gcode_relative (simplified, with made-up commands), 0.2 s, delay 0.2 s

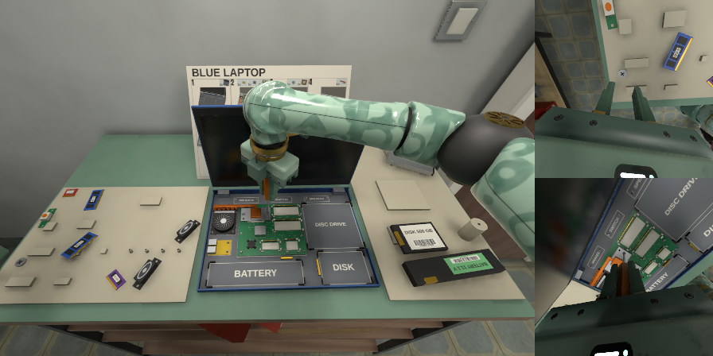R 485 -8 101, -1 1 -100, -67 -74 0, 16. L 364 531 83, 0 0 -100, -30 -95 0, 32. Base. Head -1 47. Camera 151 -1 509, 68 -1 -73, -1 -100 0

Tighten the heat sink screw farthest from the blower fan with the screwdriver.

T1 G91 G1 X0.0 Y0.0 Z0.0 A0.0 B0.0 C-1.4 S13.0
